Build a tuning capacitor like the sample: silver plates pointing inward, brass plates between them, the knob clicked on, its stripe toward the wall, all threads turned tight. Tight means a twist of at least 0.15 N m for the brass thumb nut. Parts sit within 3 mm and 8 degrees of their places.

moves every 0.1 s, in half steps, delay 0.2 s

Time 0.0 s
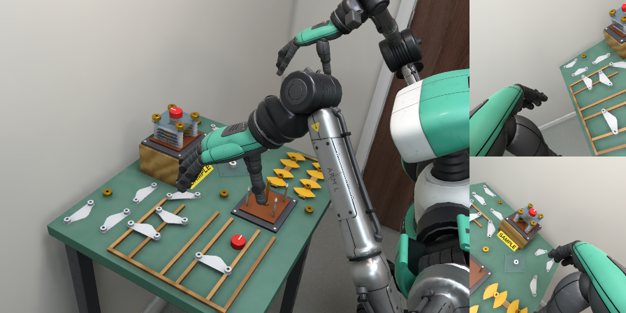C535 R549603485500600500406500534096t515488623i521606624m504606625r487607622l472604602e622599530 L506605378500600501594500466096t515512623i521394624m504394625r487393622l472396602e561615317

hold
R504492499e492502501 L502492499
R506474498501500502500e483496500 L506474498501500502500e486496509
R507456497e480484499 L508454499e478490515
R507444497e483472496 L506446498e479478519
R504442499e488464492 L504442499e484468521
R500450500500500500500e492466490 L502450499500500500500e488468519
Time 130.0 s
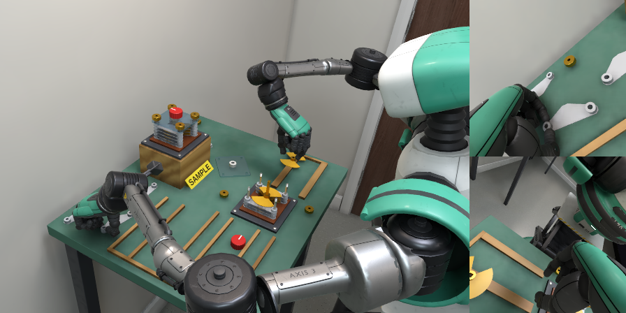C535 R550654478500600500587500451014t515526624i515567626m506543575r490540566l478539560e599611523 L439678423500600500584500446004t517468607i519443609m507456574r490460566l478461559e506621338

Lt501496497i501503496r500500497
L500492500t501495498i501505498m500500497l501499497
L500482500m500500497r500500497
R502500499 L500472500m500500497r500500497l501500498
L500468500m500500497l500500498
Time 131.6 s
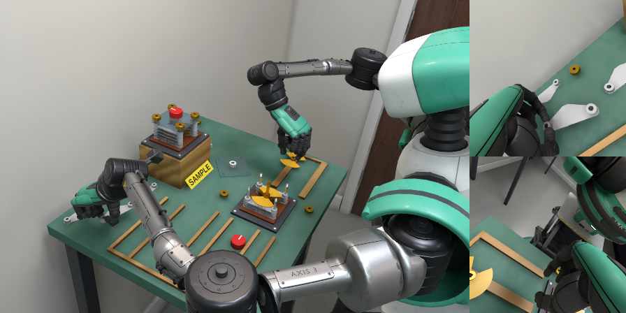C535 R550654478500600500587500451014t515526624i515567626m506543575r490540566l478539560e599611523 L441670423500600500583500445003t518467607i518443608m507456563r490458556l478458551e506619337

L585460526500538500500
L592464528500542500500
L595470526502546499500
L596474528501548497500
L596478528501548497500
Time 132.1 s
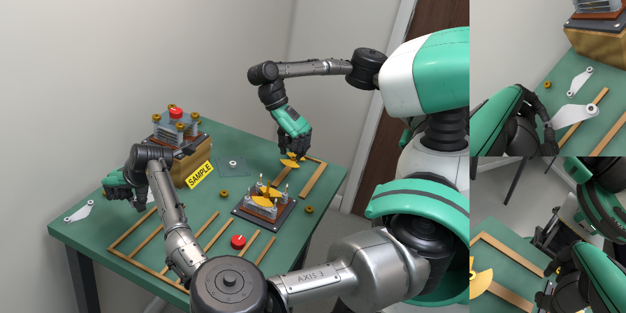C535 R550654478500600500587500451014t515526624i515567626m506543575r490540566l478539560e599611523 L461661429499600500563501422003t518467607i518443608m507455563r490458556l478458551e508616331

L597482530501548497500
L597486530500550500500e498496505
L597490530500550500500e495496510
L597492530501548497500e494500513
L599496529501548497500e493504520
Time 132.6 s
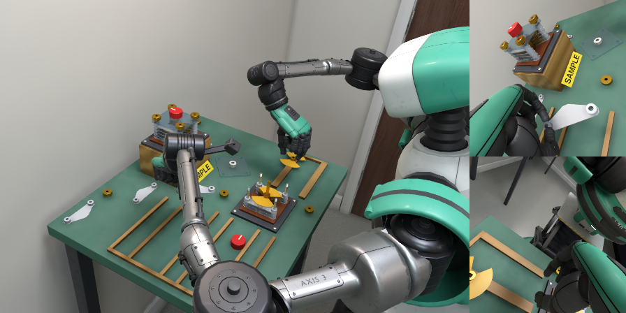C535 R550654478500600500587500451014t515526624i515567626m506543575r490540566l478539560e599611523 L486656437499600501524501403003t518467607i518443608m507455563r490458556l478458551e508615331

L599500529501548497500e491506527
L596504528501544497500e490506530
R500500500 L586508525501536497500
L572508522500528500500
L551506515500518500500
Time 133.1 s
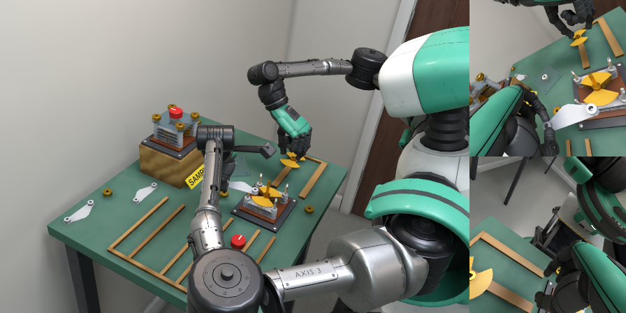C535 R550654478500600500587500451014t515526624i515567626m506543575r490540566l478539560e599611523 L511656445500600502482502402003t518467607i518443608m507455563r490458556l478458551e506616338

L531504510500510500500
L516502503
L504502500501502497500
hold
L498500501500500500500
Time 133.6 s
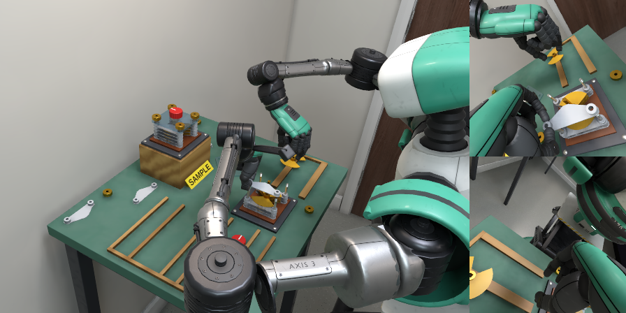C535 R550654478500600500587500451014t515526624i515567626m506543575r490540566l478539560e599611523 L521658448500600501470501405003t518467607i518443608m507455563r490458556l478458551e505617342

hold
L502498499
hold
L500502500
L500508500498500501500
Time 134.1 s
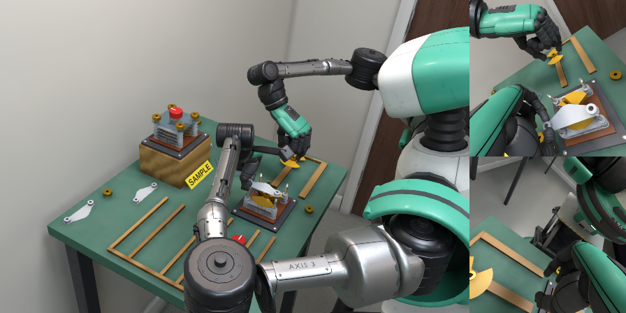C535 R550654478500600500587500451014t515526624i515567626m506543575r490540566l478539560e599611523 L521658448501600502470502405003t518467607i518443608m507455563r490458556l478458551e505617342

L500510500
L500508500
L502508499
L502508499
L500508500
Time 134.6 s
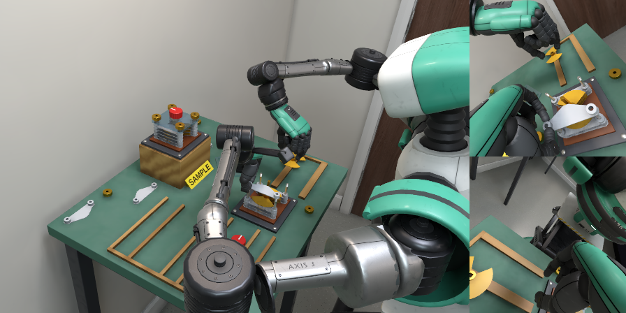C535 R550654478500600500587500451014t515526624i515567626m506543575r490540566l478539560e599611523 L521660448500600501470501405003t518467607i518443608m507455563r490458556l478458551e505618342

L500508500
hold
hold
hold
L500508500
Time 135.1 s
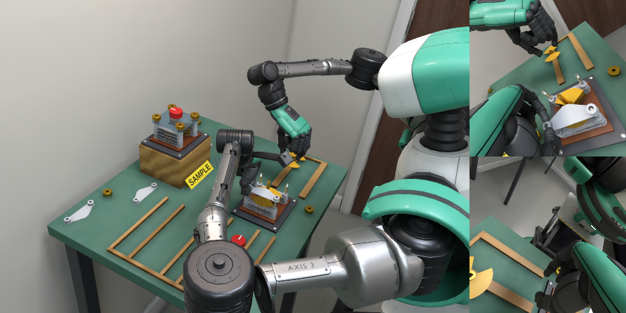C535 R550654478500600500587500451014t515526624i515567626m506543575r490540566l478539560e599611523 L521662448500600501470501405003t518467607i518443608m507455563r490458556l478458551e505619342

L500518500
L500524500
L500526500
L500522500
L500514500t500497498i501504498r500499500
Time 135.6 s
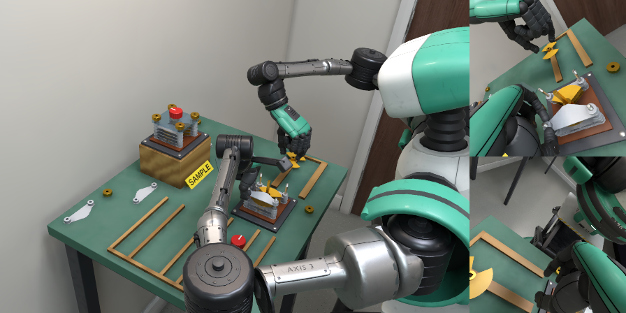C535 R550654478500600500587500451014t515526624i515567626m506543575r490540566l478539560e599611523 L521666448500600501470501405003t518467607i518443608m507455563r490458556l478458551e505621342

L502506499t500499499i500502499
Lt500501500i500499500r500501500
Lt500502500r500501500
Lt500503500i500498500
Lt500503500i500497500
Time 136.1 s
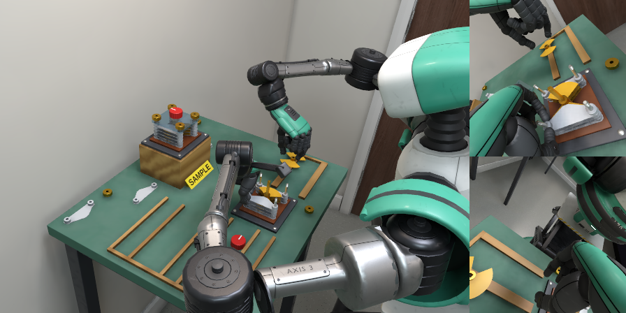C535 R550654478500600500587500451014t515526624i515567626m506543575r490540566l478539560e599611523 L521668448500600501470501405004t518468607i518441609m507455563r490458556l478458551e505622342

Lt500505500i499493499m500500502r500500501l500501501
Li499493499m500501506r500502503l501502504
Lt499502500r500501506l500501503
Lr500501504l501502505
Lm500502506r500500503l500500503
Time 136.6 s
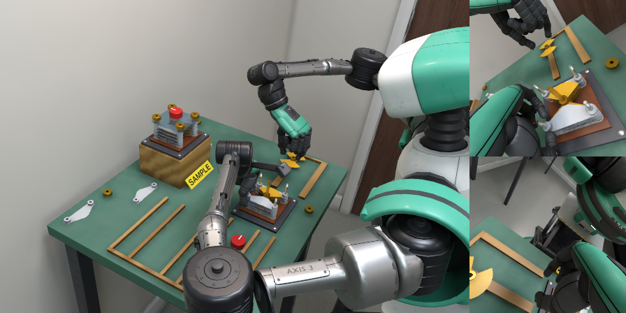C535 R550654478500600500587500451014t515526624i515567626m506543575r490540566l478539560e599611523 L521668448500600501470501405013t518473607i517434608m507456567r490460559l478459554e505622342

L500500500m499501507r500500502l500500503
Lm499500507r500500502l500500502
Lm500498503r500500502
Lm500499500r500500502
L500496500t500501500i500499500r500500502l500500501
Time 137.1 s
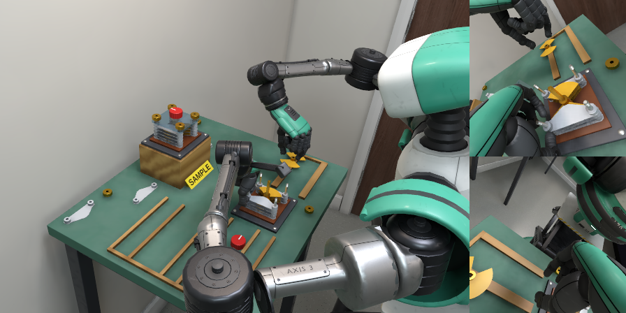C535 R550654478500600500587500451014t515526624i515567626m506543575r490540566l478539560e599611523 L521668448500600501470501405013t517473607i517433608m506457576r490460564l478460558e505622342

L499486498m500500499
L493476498500496500500l501501501
L473478497500478500500e501482487
L450484497500460500500r500500501e503480484
L430490496500446500500e504484483
L419494496500440500500
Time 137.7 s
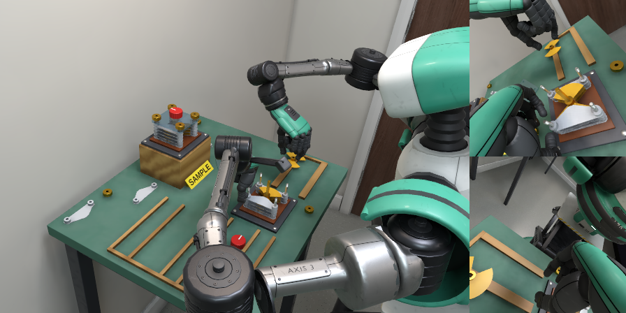C535 R550654478500600500587500451014t515526624i515567626m506543575r490540566l478539560e599611523 L517664448500600501480501402015t517474607i517432608m506457574r490460566l479461559e505619340

L415498496500436500500
L415500496498436501500
L415500496499436503500
L416500497499436503500
L414500498501436502500e493492522
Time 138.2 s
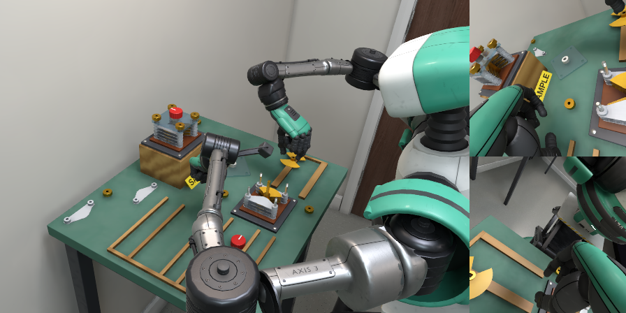C535 R550654478500600500587500451014t515526624i515567626m506543575r490540566l478539560e599611523 L493663446501600500540500408015t517474607i517432608m506457574r490460566l479461559e506617339

L413500496501436502500e492490531
L413502496499436503500
L411502497498436501500
L411504497498438501500
L411504495499438503500
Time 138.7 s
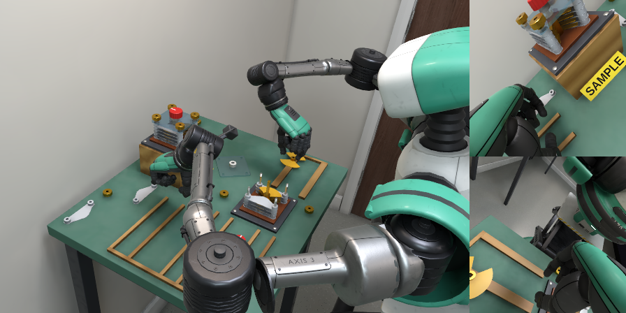C535 R550654478500600500587500451014t515526624i515567626m506543575r490540566l478539560e599611523 L473664445500600500581500441015t517474607i517432608m506457574r490460566l479461559e504616347

L409506496499438503500e495496562
L409506496500438500500
L407506497500438500500
L407508497498440501500
L411508497499446503500
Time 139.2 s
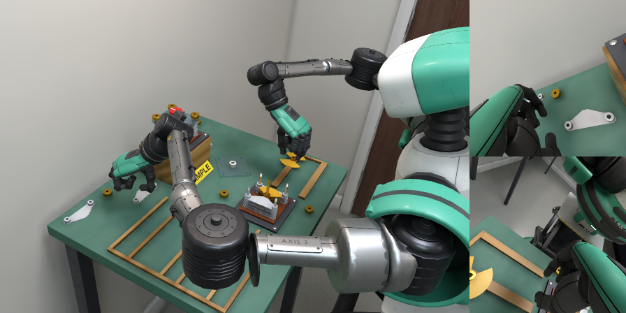C535 R550654478500600500587500451014t515526624i515567626m506543575r490540566l478539560e599611523 L446665443501600501600499500015t517474607i517432608m506457574r490460566l479461559e503616364

L422508497499456503500
L444508500499470503500
L468506499500482500500
L487502499500492500500
hold
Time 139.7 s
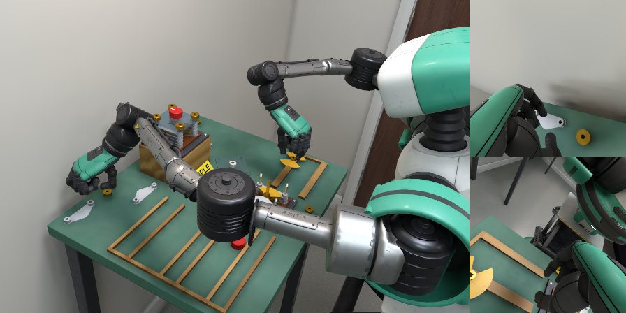C535 R550654478500600500587500451014t515526624i515567626m506543575r490540566l478539560e599611523 L429667443500600500594500533015t517474607i517432608m506457574r490460566l479461559e508617386

hold
hold
L500506500
L499514498
L499524496
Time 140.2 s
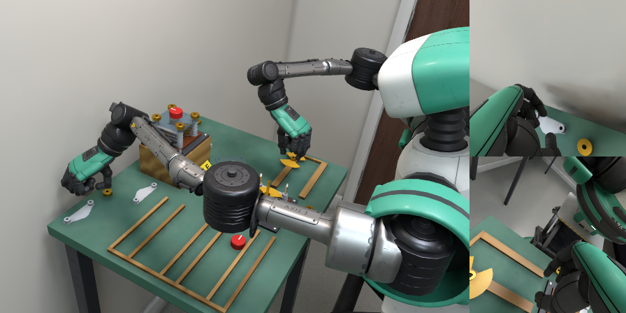C535 R550654478500600500587500451014t515526624i515567626m506543575r490540566l478539560e599611523 L427667442500600500594500535015t517474607i517432608m506457574r490460566l479461559e508618387

L497530497
L497528497
L499524498
L500522500
L502520499
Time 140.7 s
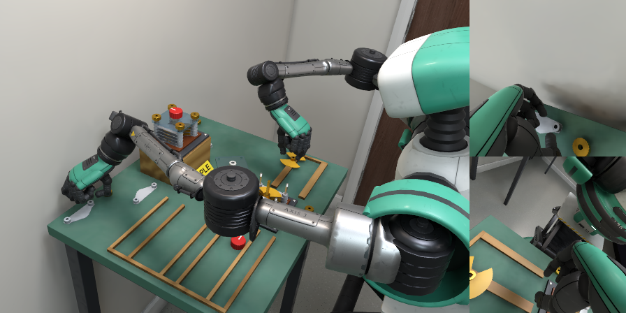C535 R550654478500600500587500451014t515526624i515567626m506543575r490540566l478539560e599611523 L427674442500600500594500535015t517474607i517432608m506457574r490460566l479461559e509621388

L502516499
L500512500
hold
hold
hold
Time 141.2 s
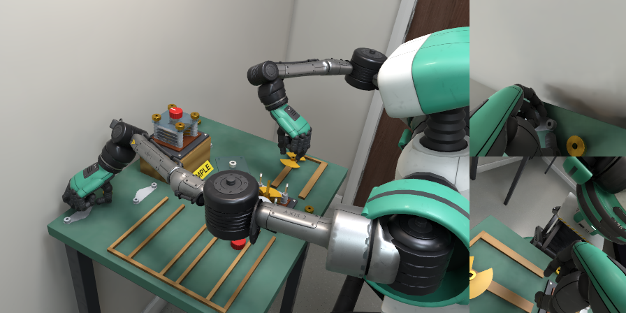C535 R550654478500600500587500451014t515526624i515567626m506543575r490540566l478539560e599611523 L427679442500600500594500535015t517474607i517432607m506457574r490460566l479461559e509623388

Lt500495500i500505500
hold
hold
Li501505500
hold
Lt500503499i500505500
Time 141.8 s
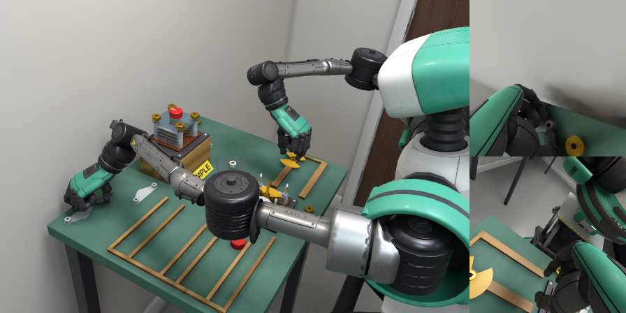C535 R550654478500600500587500451014t515526624i515567626m506543575r490540566l478539560e599611523 L427679442500600500594500535008t517470607i518436608m506457574r490460566l479461559e509623388

Li500505500
Lt500503500
Li500505500
Li500504500
Li500504500
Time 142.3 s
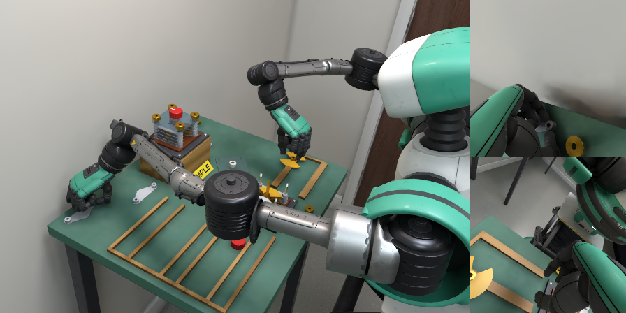C535 R550654478500600500587500451014t515526624i515567626m506543575r490540566l478539560e599611523 L427679442500600500594500535007t517472606i519443607m506457574r490460566l479461559e509623388

Lt500499500i500501500
Lt501496499i501502499m500500498r500500498l500500499
Lt501495498i501502498m500500497r500500497l500500497
L502496499t501495498i501503498m500500497
L502490499t500498499i500503499m500500497r500500497l501500497
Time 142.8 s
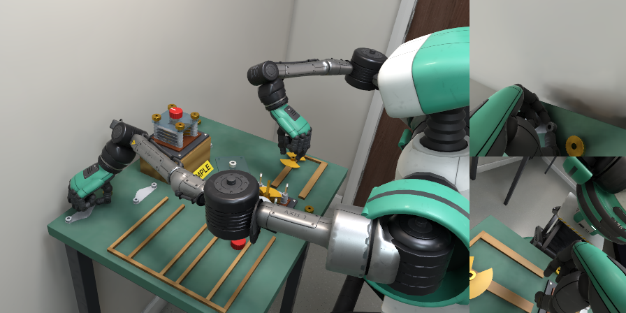C535 R550654478500600500587500451014t515526624i515567626m506543575r490540566l478539560e599611523 L427679442500600500594500535004t518471606i519446607m506457573r491460565l479461558e509623388

L500478500m500500497r500500497
L500468500m500500497l500499498
L500460500r499499499
L499456498e497474497
L499460498t500498500i500502500r499499499
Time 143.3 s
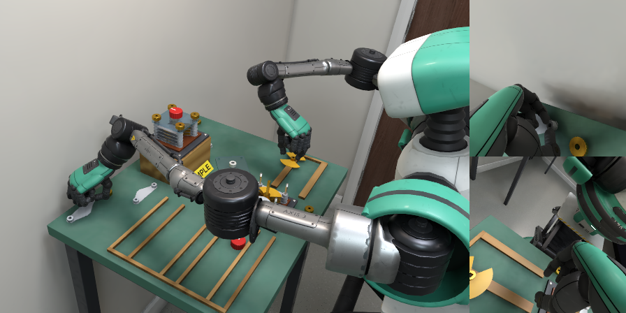C535 R550654478500600500587500451014t515526624i515567626m506543575r490540566l478539560e599611523 L427674442500600500594500535002t518469606i519448607m506457568r491460561l479461555e509620387

L501472497t500499501i500500501m500500506r500500505l500501505
Lt500496501i500500501
L500496500t500496501
Lt500495500
Lt500495500
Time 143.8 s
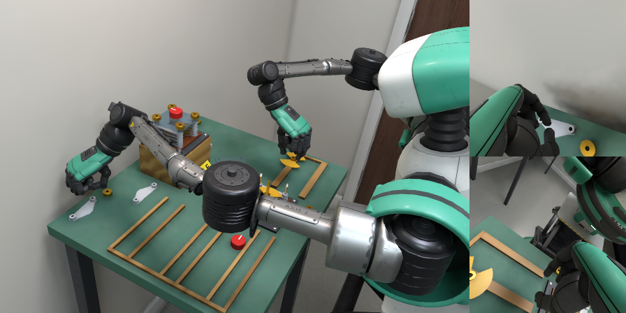C535 R550654478500600500587500451014t515526624i515567626m506543575r490540566l478539560e599611523 L427667442500600500594500535000t518466606i519449608m507457573r490460565l478461559e508617387

Lt500495500
L500496500t500495500
Lt500500499
Lt500498498i500503498m500500499r500500499l501500499
Lm500500497r500500497l501499498
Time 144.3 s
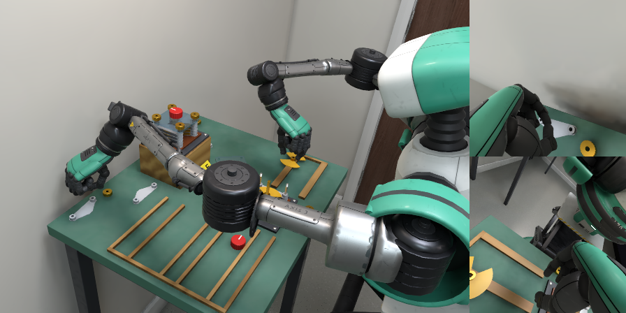C535 R550654478500600500587500451014t515526624i515567626m506543575r490540566l478539560e599611523 L427666442500600500594500535000t518460607i519448608m506457574r490460566l478461559e508617387

Lt501497498i501504498l501500497
Lt500498499i500502499m500500497r500500497
Rt500498500i499503500 Lm500500497r500499498l500500498
Rt500489502i499514502 Li500502499r500499498
Rt500475502i499527501 Ll500499499
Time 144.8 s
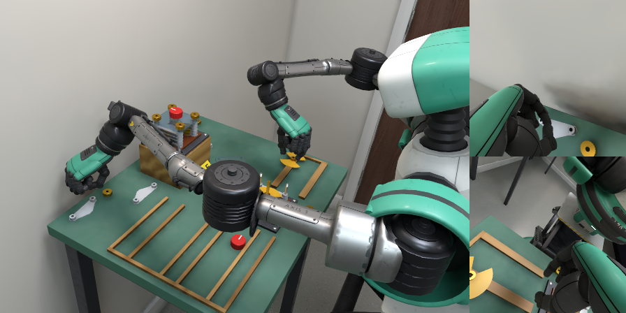C535 R550654478500600500587500451014t515526624i515567626m506543575r490540566l478539560e599611523 L427666442500600500594500535000t518461606i519449607m507457570r490460563l479461557e508617387

Rt500467499i500532498
Rt500473497i501524496 Lr500500499
hold
hold
Li500501499
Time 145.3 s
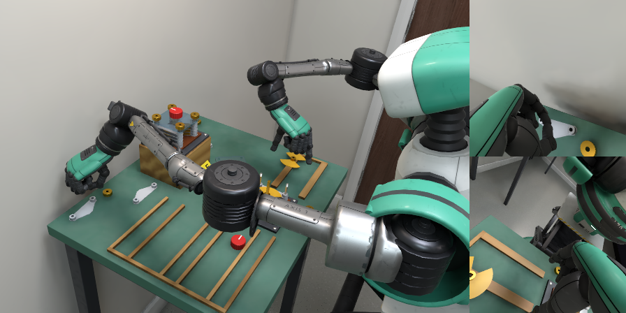C535 R550654478500600500587500451067t515492624i515603624m506543575r490540566l478539560e599611523 L427666442500600500594500535000t517461606i519449607m507457569r490459561l479460555e508617387

Rt500504501i500499500
R494498507500504500500t500510501i500494501
R482496515500512500500t500514500i500489501 Lt500499499
R463494531500526500500t500513497i500489500
R445494546500542500500t500511492
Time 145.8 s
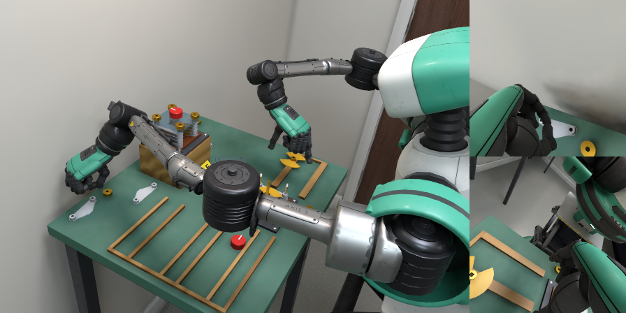C535 R548654480500600500585500447057t515498624i515597626m506543575r490540566l478539560e599611523 L427666442500600500594500535000t517461606i519449607m507457569r490459561l479460555e508617387

R437498554500554500500t501513484i500492491
R435502554500560500500i500489483e492496496
R435504554500562500500t501510490i501489484e492496496
R435504554501562502500t501511496i501491490e492498496
R437508554501564502500t500507498i501490497e492502496
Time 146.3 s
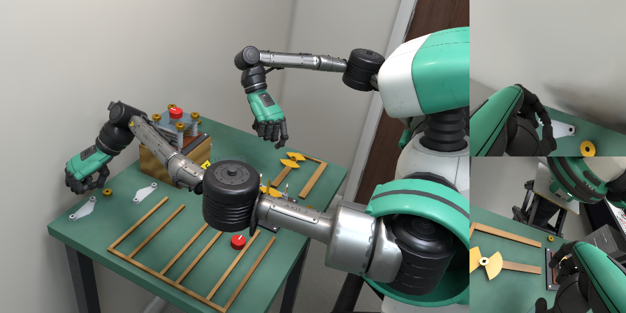C535 R532653493501600500551500414030t516516608i516579611m506543575r490540566l478539560e596611522 L427666442500600500594500535000t517461606i519449607m507457569r490459561l479460555e508617387

R439508553501564502500i500494499
R441510552501564502500i501495500 Lt501498499
R440514550500564500500
R438514551500564500500i500498500 Li500503499
R438516551501564502500t500499500e490502495
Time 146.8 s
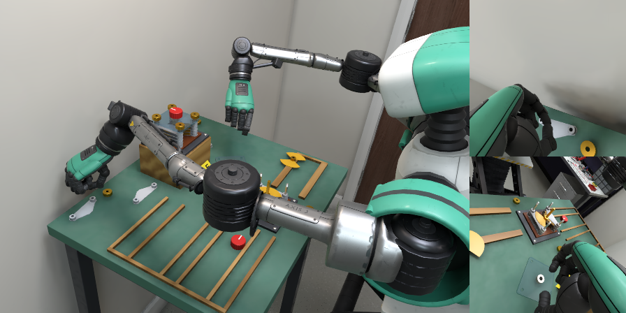C535 R515657508501600500490500400018t516524606i517569608m506543575r490540566l478539560e594612520 L427666442500600500594500535000t518461606i519449607m507457569r490459561l479460555e508617387

R438518551501564502500t500502500i500497499m500500498r500500499l501500499e489500493
R439520553501562502500t501502500i500499500m500501499r500500501l501500500e486504490 Lt500498499i500501499
R437524554501562502500i500498500r499500500e478508487
R435528554501562502500i500501500m500500501r500500501e474510482
R438528551501556502500i500501500e466510477
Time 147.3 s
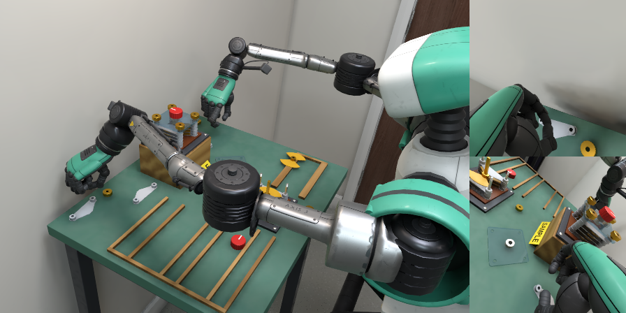C535 R500662521501600500442500418015t517525606i517567607m506544574r490540566l479539560e589614517 L427666442500600500594500535000t518461606i519449607m507457568r490459561l479460555e508617387

R445530546501548502500
R457526533503534501500
R470518522503522501500
R483508513503512501500
hold
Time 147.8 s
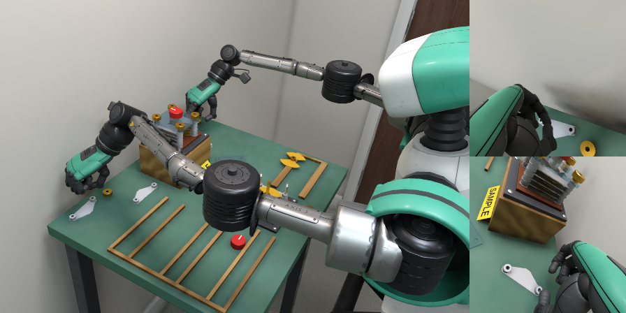C535 R488668531501600500416500445015t517526606i517568607m506543575r490540566l479539560e579617510 L427666442500600500594500535000t518461606i519449607m507457568r490459561l479460555e508616387

R500500500500500500500
hold
R499500498
hold
hold
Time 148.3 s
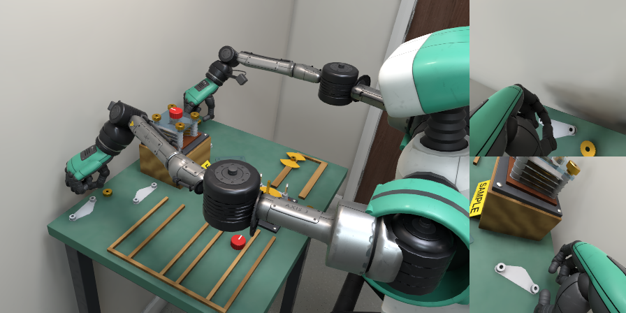C535 R487669532501600500415500447015t517526606i517568607m506543575r490540566l479539560e578617508 L427666442500600500594500535000t518461606i519449607m507457568r490459561l479460555e508616387

R500502500
R501510502
R503520501
R503528501
R503530501500502500500
R500526500
